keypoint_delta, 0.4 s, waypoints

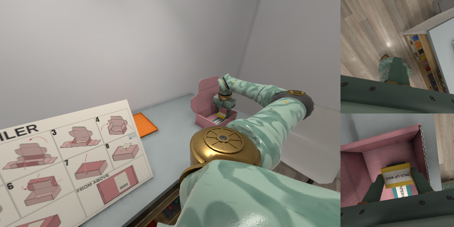R 323 371 614, 17 98 14, 61 1 -79, 59. L -321 270 -238, -17 98 6, 3 -6 100, 0. Base. Head -73 31. Camera 428, 0 51 86, 100 0 0

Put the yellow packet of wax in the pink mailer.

R501528500502501497497501505 L500500500 B500500500
